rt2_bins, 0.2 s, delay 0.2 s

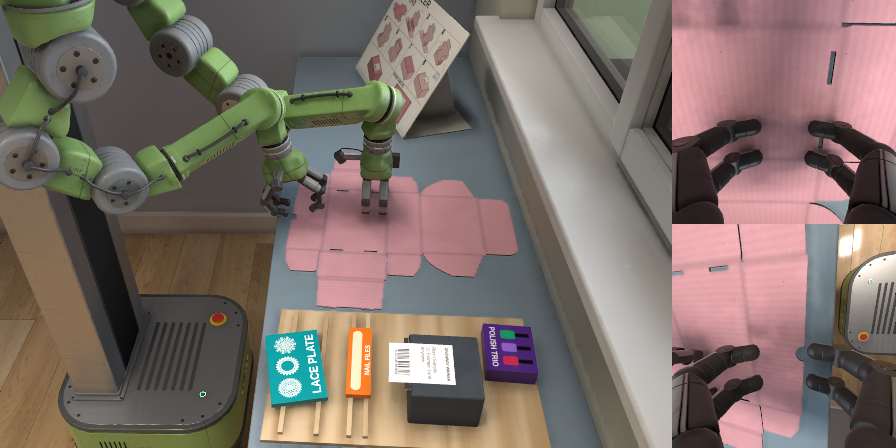R 408 -15 765, 26 -2 -97, -96 6 -26, 46, tips 18 -31 131, 18 31 130, -18 31 130, -18 -31 130. L 569 34 742, 0 0 -100, 7 100 0, 45, tips 18 31 131, 18 -30 131, -18 -30 131, -18 30 131. Base. Camera 501 -1107 1623, -1 77 -64, 100 1 0

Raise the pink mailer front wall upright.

0 128 128 128 128 128 128 162 128 128 128 128 128 128 128 128 128 128 128 128 128 128 127 128 128 128 162 128 128 128 128 128 128 128 128 128 128 128 128 128 128 128
